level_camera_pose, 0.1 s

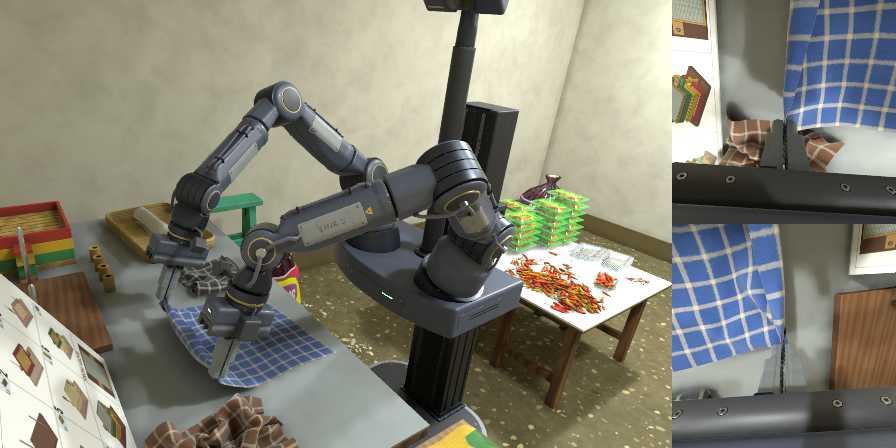R -319 540 846, -30 93 -22, -74 -37 -56, 2. L -155 540 627, -30 93 -22, 74 37 55, 2. Base. Camera 1390, 3 39 92, 100 -7 0
R420635461470593478426463444002 L461635407470593478574537555002 B500500500

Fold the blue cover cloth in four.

R423631464474595481424468443000 L464631409474595481576533556000
